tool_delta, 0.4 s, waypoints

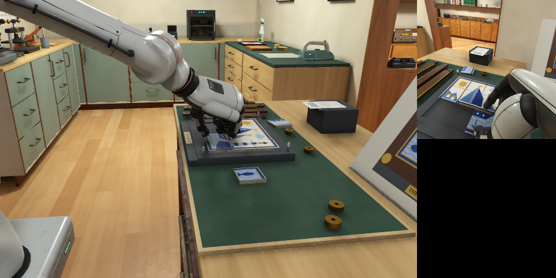R 25 286 825, -1 86 51, 99 -7 14, 23, tips 21 35 177, 22 98 178, 9 61 105, -14 57 94, -30 55 85. Base. Camera 346, 0 36 93, 100 -1 0

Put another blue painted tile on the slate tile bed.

R520509477500500500501t500500500i500499500m500500500r500500500l500500500 B500499500
